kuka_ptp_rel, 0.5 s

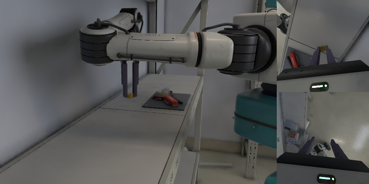R joints -1 108 10 117 -70 89 -103, 344 -409 97, 0 -1 -100, -75 -66 0, 71. L joints 93 56 -78 105 -84 104 34, 440 276 80, 0 1 -100, 29 96 0, 23. Torso joints 216. Base. Camera -338 762 303, 81 -54 -23, -56 -83 0

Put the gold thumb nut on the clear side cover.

L: PTP_REL {A1 2.21, A2 -23.07, A3 -3.78, A4 -15.55, A5 -0.77, A6 -2.57, A7 55.41}
L: GRIP(0.0)
